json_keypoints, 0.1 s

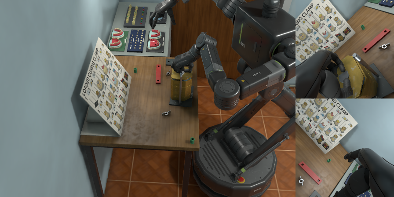R 349 -362 283, 0 1 -100, 98 -17 0, 96, tips 15 -10 124, 24 104 125, 6 104 126, -10 40 66, -21 39 60. L 357 -114 154, -2 1 -100, -85 53 2, 9, tips 18 -29 108, 19 -62 108, 6 -45 63, -10 -42 56, -22 -42 51. Base. Camera 947 1007 1219, -24 -67 -70, -93 37 -3
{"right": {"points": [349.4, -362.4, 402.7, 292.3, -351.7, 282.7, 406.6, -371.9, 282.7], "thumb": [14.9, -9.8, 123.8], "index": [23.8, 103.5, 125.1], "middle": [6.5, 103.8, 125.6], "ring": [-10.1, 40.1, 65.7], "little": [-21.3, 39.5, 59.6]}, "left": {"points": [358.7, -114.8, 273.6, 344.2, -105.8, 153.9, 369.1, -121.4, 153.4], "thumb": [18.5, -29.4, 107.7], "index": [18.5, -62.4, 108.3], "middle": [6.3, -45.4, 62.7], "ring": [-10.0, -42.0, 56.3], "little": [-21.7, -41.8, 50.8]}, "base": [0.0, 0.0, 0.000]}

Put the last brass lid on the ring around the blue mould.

{"right": {"points": [349.3, -362.3, 402.8, 292.5, -351.6, 282.8, 406.2, -371.7, 282.8], "thumb": [14.9, -10.3, 123.9], "index": [23.8, 103.5, 124.7], "middle": [6.4, 103.2, 125.5], "little": [-20.9, 39.5, 59.7]}, "left": {"points": [356.9, -114.6, 270.7, 347.1, -107.8, 150.9, 364.0, -118.5, 150.6], "thumb": [19.3, -50.5, 95.6], "index": [21.8, -42.9, 95.5], "ring": [-10.5, -41.5, 56.9], "little": [-21.4, -41.8, 50.7]}}
